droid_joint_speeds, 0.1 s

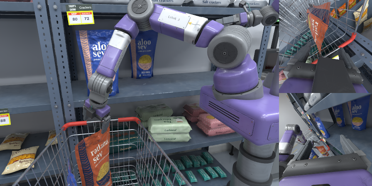R joints -27 -5 -24 145 93 46 53, 349 -7 1267, 42 89 -19, 84 -46 -28, 94. L joints 37 51 -50 101 100 44 -14, 265 612 866, 41 15 -90, 62 67 40, 94. Torso joints 318. Camera -472 603 1242, 92 -24 -32, -26 -97 -1

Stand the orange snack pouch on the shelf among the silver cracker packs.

[0.00, -0.01, 0.00, 0.01, 0.00, 0.00, 0.00, 0.00, 0.17, 0.30, 0.13, -0.35, 0.09, -0.03, 0.06, 0.00, 0.000]
